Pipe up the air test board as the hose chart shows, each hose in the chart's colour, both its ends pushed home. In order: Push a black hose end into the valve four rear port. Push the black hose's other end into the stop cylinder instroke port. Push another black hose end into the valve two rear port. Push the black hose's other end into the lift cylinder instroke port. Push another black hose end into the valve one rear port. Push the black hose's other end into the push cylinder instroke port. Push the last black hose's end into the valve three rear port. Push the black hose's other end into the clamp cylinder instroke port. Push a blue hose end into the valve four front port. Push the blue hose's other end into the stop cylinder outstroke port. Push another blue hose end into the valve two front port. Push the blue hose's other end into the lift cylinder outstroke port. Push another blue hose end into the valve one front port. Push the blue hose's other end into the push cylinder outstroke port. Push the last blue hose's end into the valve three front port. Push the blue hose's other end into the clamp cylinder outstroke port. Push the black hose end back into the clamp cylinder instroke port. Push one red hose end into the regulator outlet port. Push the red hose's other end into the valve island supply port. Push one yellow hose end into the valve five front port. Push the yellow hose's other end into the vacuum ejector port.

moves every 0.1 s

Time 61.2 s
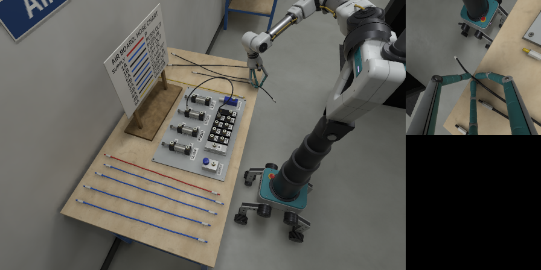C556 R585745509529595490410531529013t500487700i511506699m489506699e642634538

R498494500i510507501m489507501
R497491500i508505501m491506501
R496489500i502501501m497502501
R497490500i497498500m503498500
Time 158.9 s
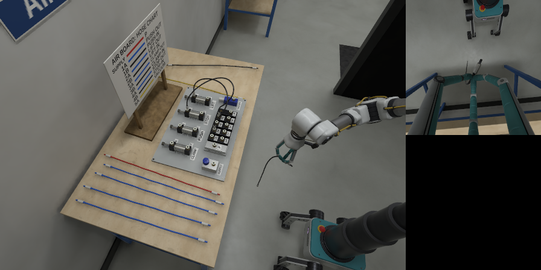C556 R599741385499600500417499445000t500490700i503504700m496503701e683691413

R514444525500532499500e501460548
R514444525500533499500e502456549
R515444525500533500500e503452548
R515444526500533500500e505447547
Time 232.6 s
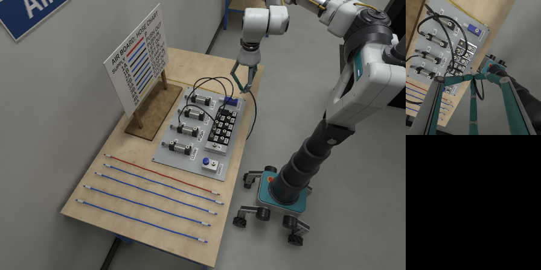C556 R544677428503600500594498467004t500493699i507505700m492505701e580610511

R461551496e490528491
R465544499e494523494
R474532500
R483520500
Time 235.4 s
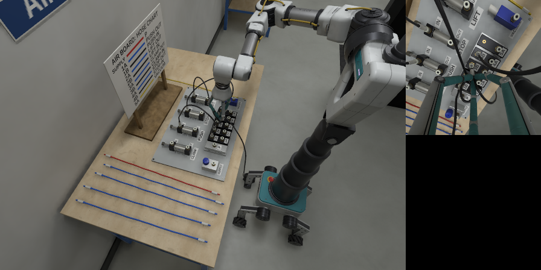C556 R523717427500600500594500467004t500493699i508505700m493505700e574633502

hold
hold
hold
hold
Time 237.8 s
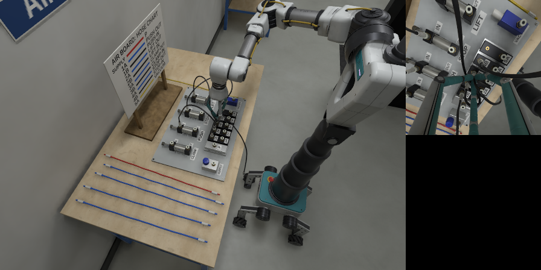C556 R520723432500600499594500467004t500493698i507506699m493506700e576635503

R500505501
hold
hold
hold
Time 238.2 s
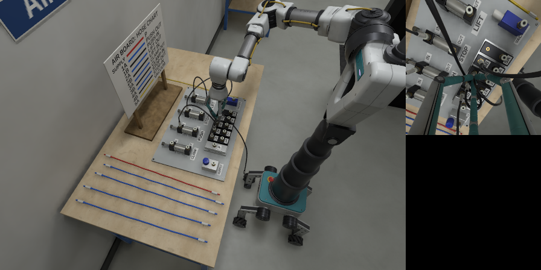C556 R519723432500600499594500467004t500493698i507506699m493505700e576635503

hold
R501507499t500508498i487491495m514491495
R501509499t500516494i477485489m524485489
R501513499t500525489i466479481m535479481
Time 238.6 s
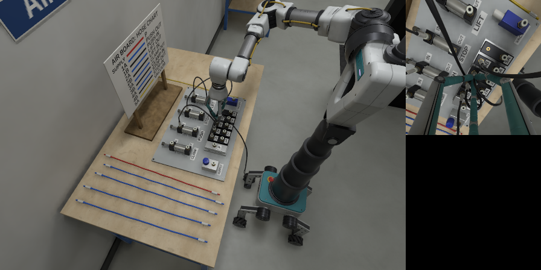C556 R519723432499600499594500467003t500493698i507506699m493505699e576635503

R501515500t500525488m535478480
R502517500501500499500i466479481
R502519501
R502519501
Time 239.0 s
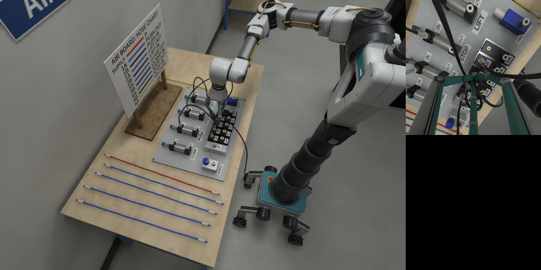C556 R519725432499600500594500467003t500494698i507505699m493505699e575636503

hold
hold
R501509502
R501505502t500518492i473483486m528483486
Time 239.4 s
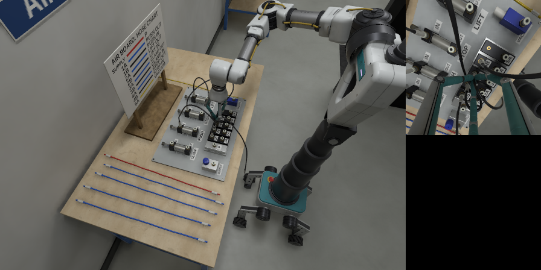C556 R520725431499600500595500467002t500494697i507506698m493504698e575637502

R501502502t500504498i490493495m511493495e501497503
R501500502t500491501i505501500m495503500
R501499501t500489502i508503501m492505501
R500496500t500488503i510504502m491505502
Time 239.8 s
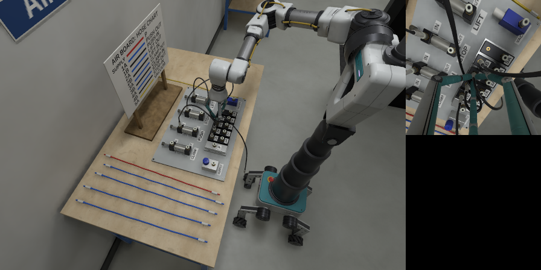C556 R520725432500600500594500467013t500487698i510506698m488507699e575636503

R498491494t500493502i508503502m494503502
R494487487t500496501i505502501m496502501
R488482479m498501500
R482476475i501500500
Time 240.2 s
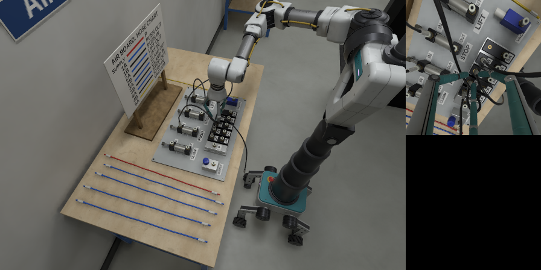C556 R518722429500600500594500467028t500480700i518510700m483511700e573634501

R476466475t500501499i497498498m501498499
R473455479t500509497i486493495m508493497
R473445487t500516495i479489493m515489494
R475437496t500516495i480489493m517488493
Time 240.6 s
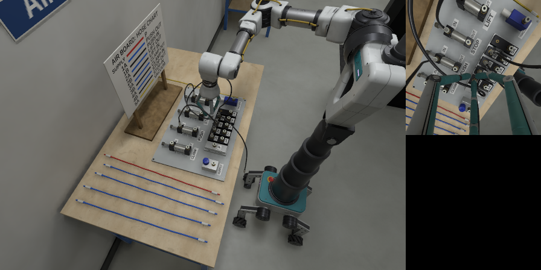C556 R510711423500600500594500467012t500486698i511506697m491507697e566628494

R480431504t500504498i493497497m505496497e493462496
R487429509500501500500t500491502i507505502m492504502e499460503
R501433509500504500500t500484504i515510504m484509504
R517442506500508500500t500486503i515510504m485509504
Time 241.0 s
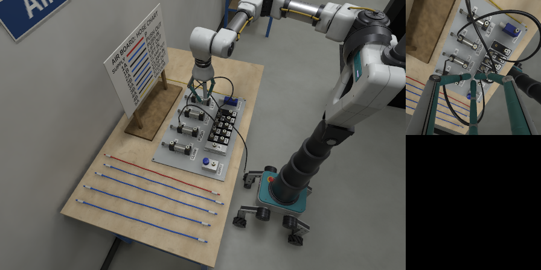C556 R503686425500600500594500466017t500483698i512506698m488507697e565615494

R536458499500516500500
R551477492500525500500
R564496486500533499500
R571507483500538499500
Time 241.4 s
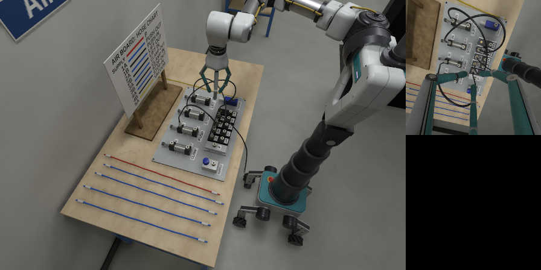C556 R518675424499600500582501443035t500477699i521512699m480512699e569610500

R575515481501541498500e511502513
R575520481501543497500t500502500i498499500m502499500e508505509
R570528484503544494500t500506499i492495498m507495498e503509504
R565538490504546491500t500501500i498499500m501499500e502516503
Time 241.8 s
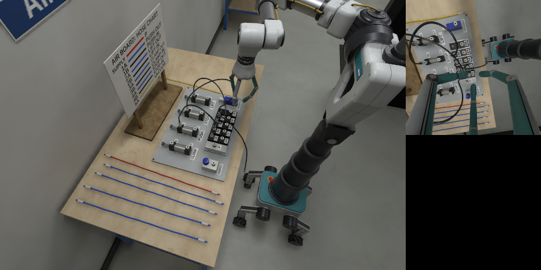C556 R543682418501600501546501411028t500479699i518510699m482510699e572611503

R557548497507547488500t500506499i492495498m508495498e501524502
R551556502509548486500t500498501i503502501m497502501
R548561505511548487500i503502501m497502501
R547565507512548489500
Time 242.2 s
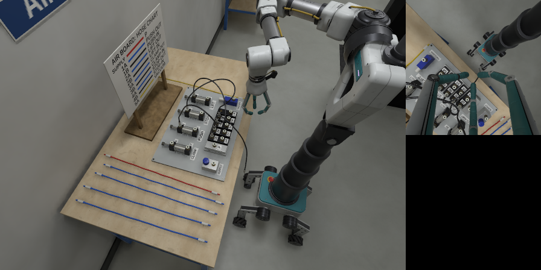C556 R563700419518598505492507401027t500479699i517510699m483510699e572621503

R545566507513548492500
R541567506513547496500t500502500i499499500m501499500
R533567503512544502500t500506498i493496498m507496498
R525568500511541508500t500501500i499499500m501499500
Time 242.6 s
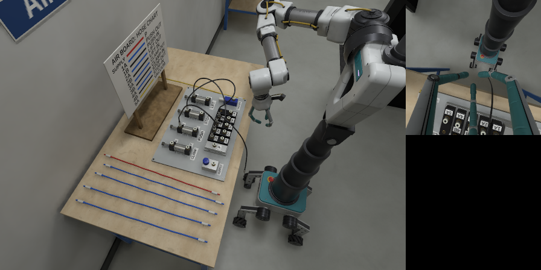C556 R577723421528596507442523422024t500482699i516509699m484509699e576637504

R517569497509539514500
R511569495508538519500t500498501
R508568493505537524500
R506566492502535528500e544558498
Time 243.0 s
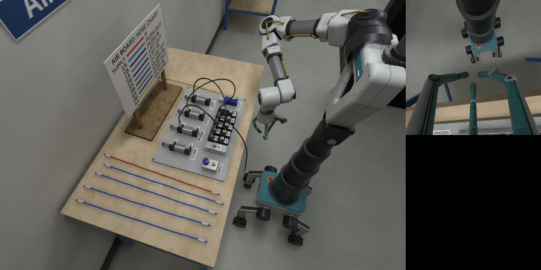C556 R581747420513599508410515458026t500481700i517509699m483509699e585656503

R506559493499531528500e549553499
R506550494497526525500e547544499
R505535496497519519500
R503521497497511512500
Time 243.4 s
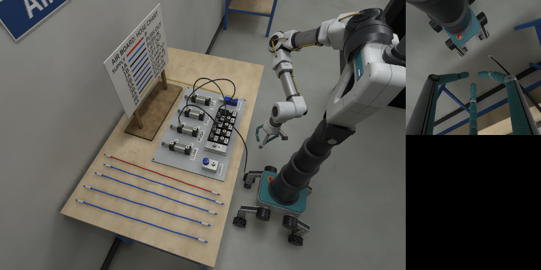C556 R581765418487599506401488490026t500481700i517509699m483509699e599672501

R500509498499505507500
hold
R500500499
hold
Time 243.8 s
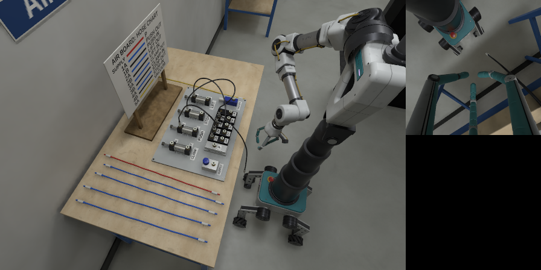C556 R581768418482598506402482494026t500481700i517509699m483509699e602675501

hold
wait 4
R499500499
hold
hold
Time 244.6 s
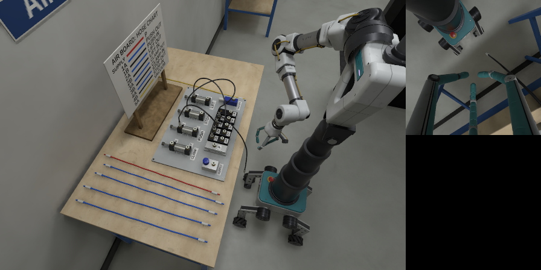C556 R581768418482598506402482494026t500481700i517509699m483509699e602675501

hold
R497507494500501500500
R493515488499502500500
R488527479499503500500e492514480
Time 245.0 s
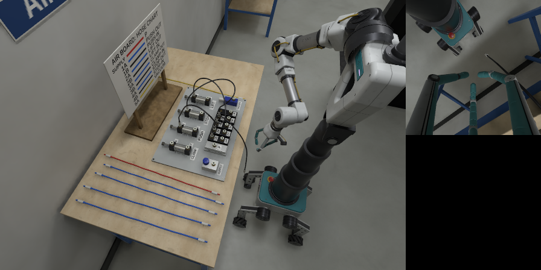C556 R580770417482598506402482495026t500481700i517509699m483509699e602676499

R484535474499503500500e489518472
R480542469499504500500e488521466
R479545468499504501500e491523463
R480545470499504501500e494521463
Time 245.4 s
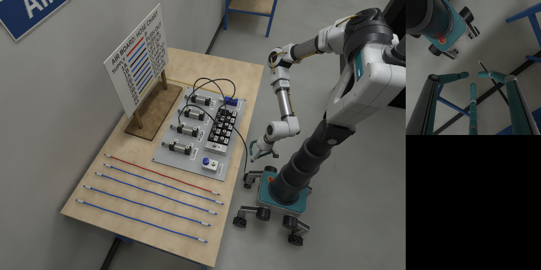C556 R572786406482598506402482500026t500481700i517509699m483509699e598683488

R484544474499503501500e497519466
R487537481
R491531487499502500500
R495520493
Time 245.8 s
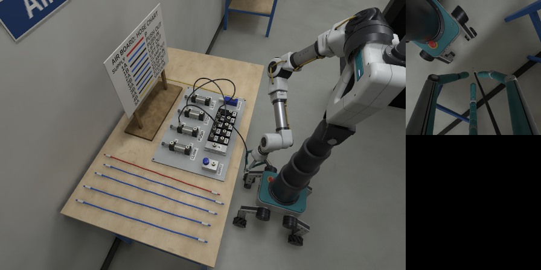C556 R568799400482598506402482503026t500481700i517509699m483509699e597689477

R498512497
hold
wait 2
R501500500
hold
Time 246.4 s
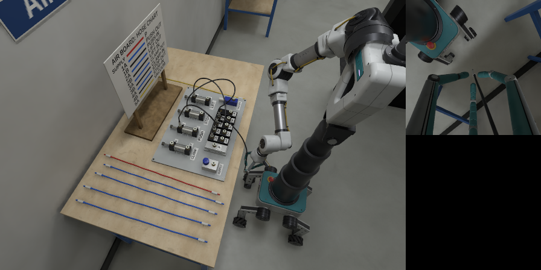C556 R567801400482598505402482504026t500481700i517509699m483509699e597690476

hold
hold
R498504500
R495510501
R492515502
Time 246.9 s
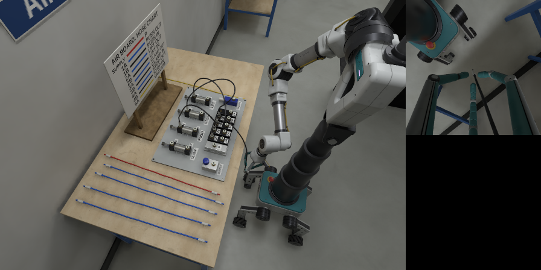C556 R567802400482598505402482504026t500481700i517509699m483509699e597690475

R491517502t500503500i498499500m502499500
R492514502t500505500i496498500m504498500e497501495
R495510501t500501500i498499500m501500500
Rt500504499i494497499m505497499
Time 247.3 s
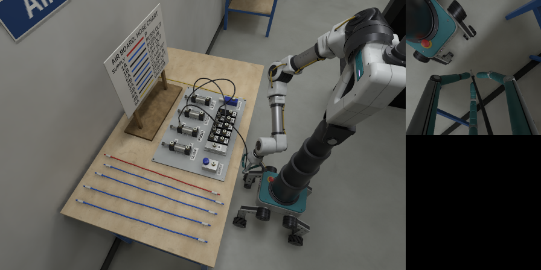C556 R564807401482598506402482504019t500484700i514508699m486508699e597691473

Rt500501500i499500500m501499500
Rt500504499i496498499m504498499
Rt500501501i499499501m500500501
Rt500504501i497498501m503499501
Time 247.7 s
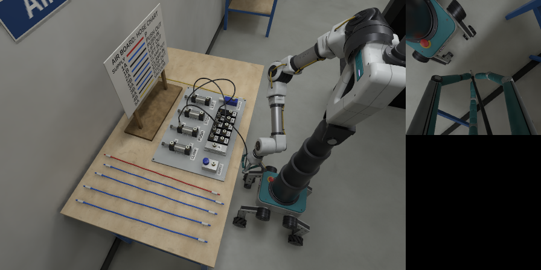C556 R564808401482598505402482504012t500487700i510506699m488506699e597691473

Rt500504501i497498501m503499501
Rt500506500i495497500m504498500
Rt500506500i495497500m505497500
Rt500503499i499499499
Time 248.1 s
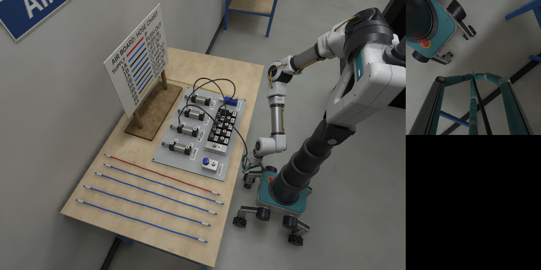C556 R564808401482598505402482504005t500493701i507504701m491505701e597691473

Rt500506498i493496497m507496498
Rt500507497i491495496m508495496
Ri491495497
Rm507496497
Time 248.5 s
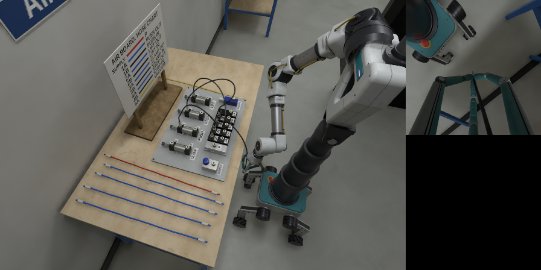C556 R564808401482598505402482504004t500493700i507504700m492505700e597691473

hold
hold
R504486499501499500500t500507498i491495497m508495497
R508472499501497500500i490494497m509495497
R514452498501495499500t500508497i490494496e493485522
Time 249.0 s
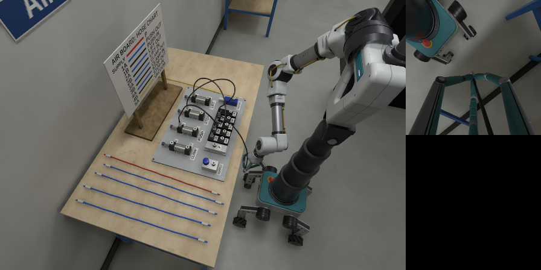C556 R564806401482598506402482503003t500493700i507504700m492505700e597690475

R518439499501494498500m509494496e491480526
R521428500501494497500i489494496m510494496e489476528
R522424503501493496500t500509497m511494496e489474528
R520423510501492494500i488493495e488470531
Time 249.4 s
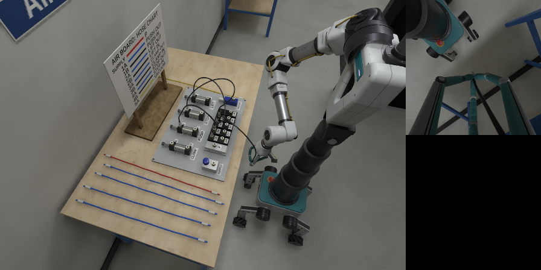C556 R571782401484599504401484495003t500493700i507504700m492505700e594683484

R517424519501491491500e488464535
R513426530502490486500m511493495e486455538
R510428537502490480500e484446539
R505430541502489475500e483439538
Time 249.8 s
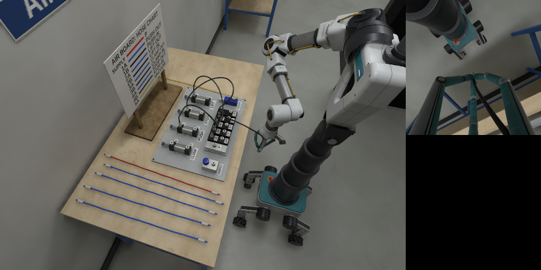C556 R577757410497600504401498484003t500494700i507504700m492505700e589669496

R502430542501489473500e485436535
R495427539499488476500
R488425534497488480500
R481423529495487486500
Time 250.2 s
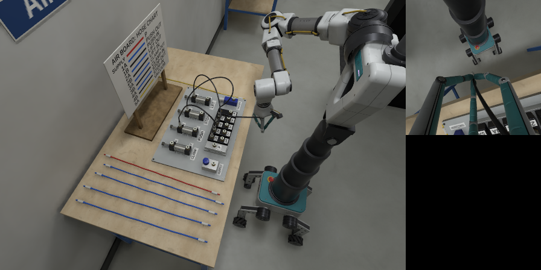C556 R578733424523597505407523470003t500494700i507504700m492505700e586648507

R475423526494486492500
R470423525493485498500
R466426525493483502500
R461431526493481508500e516454520
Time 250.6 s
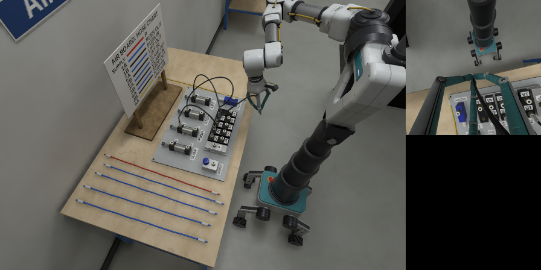C556 R569707433527596502415524452003t500494700i507504700m492505700e587630515

R456437526494479513500e519460519
R450443526495477516500e518466515
R447448525497474517500
R445457521498470514500
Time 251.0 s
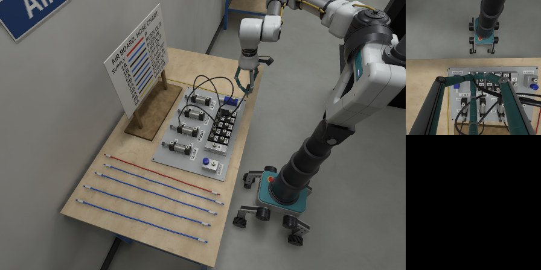C556 R551687443510600500429507430003t500494700i507504700m492505700e592618520

R446466516499465510500
R446477509499460506500
R447485503500456503500
R448491499500453502500
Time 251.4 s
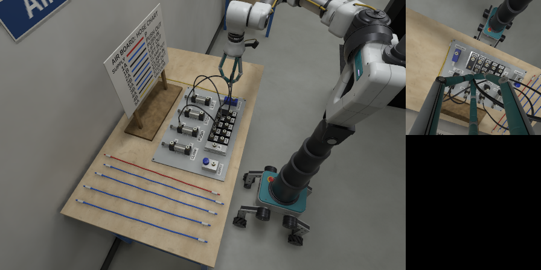C556 R532678448501600500466500406003t500494700i507503700m492505700e589615517

R449493497500451501500e475496482
R450495496500450501500
R450496495500451501500
R451498490500452501500
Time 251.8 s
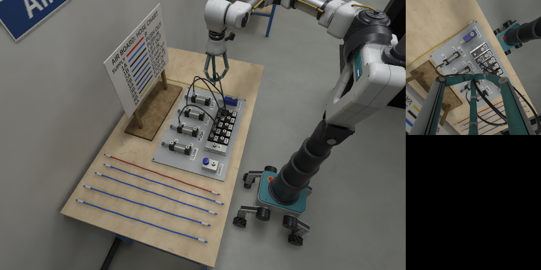C556 R514676447501600500522499403003t500494700i506503700m491505700e579614510

R451501483500453501500
R451505470501456501500
R452510456501459501500
R453514444500462501500e460505444
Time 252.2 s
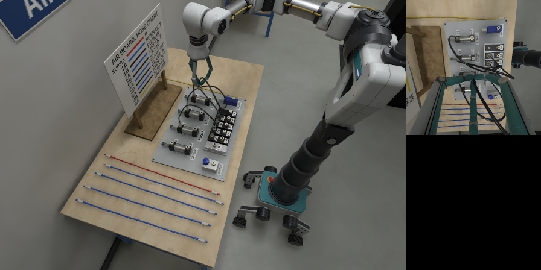C556 R499677441501600500564499423003t500494700i506503700m491505700e566615496

R453517437500464501500e461505436
R453518434500465502500e463505430
R454520433500466502500e468508425
R458525437500470503500e474510427
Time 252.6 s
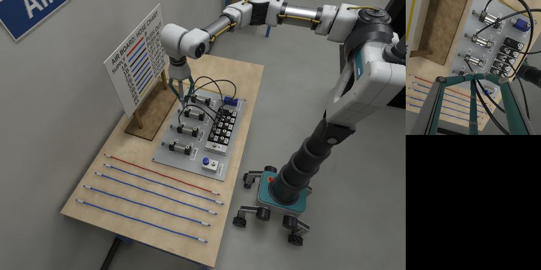C556 R480684418501600500592499462003t500494700i506503700m491505700e553616472

R463529444500475504500
R472539457500482505500
R480546470499488505500
R489552483499494505500
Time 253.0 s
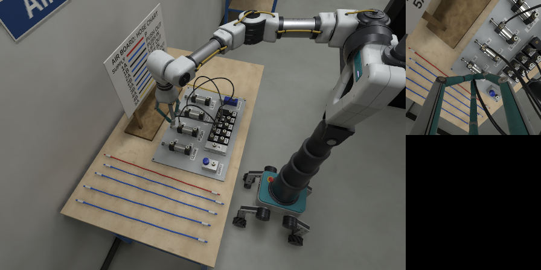C556 R469697401498600500599502485002t500494700i506501700m491506700e548622452

R495551492
R499544497
R501534498
R501523499e501510494
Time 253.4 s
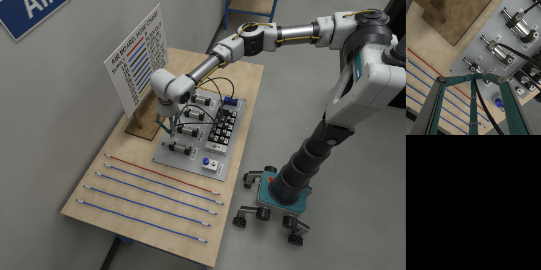C556 R467713400495600499599504488002t500495700i506500699m491506700e549631449

R501513498
hold
hold
hold
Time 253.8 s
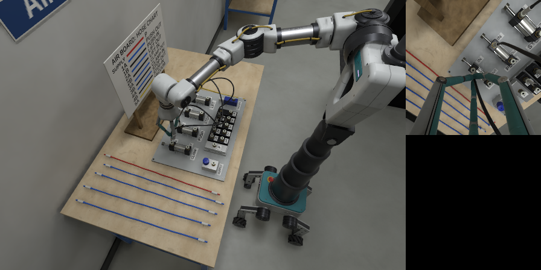C556 R467716399495600499599505488002t500495700i506500699m492506700e549632448

hold
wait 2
R502499499
hold
hold
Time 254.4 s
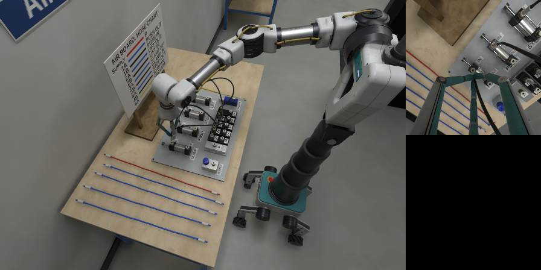C556 R467716399495600499599505488002t500495700i507500700m492506700e549632449

hold
hold
hold
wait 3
R499503502
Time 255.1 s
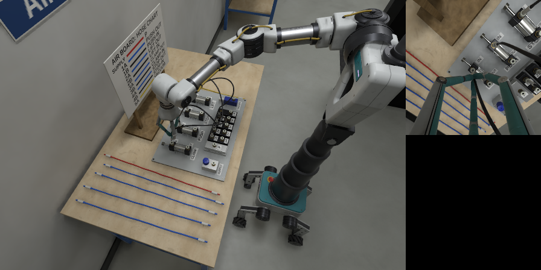C556 R467716399495600499599505488002t500495700i507500700m492506700e549632449

R497507504
R498509503
R499508500
R501506498
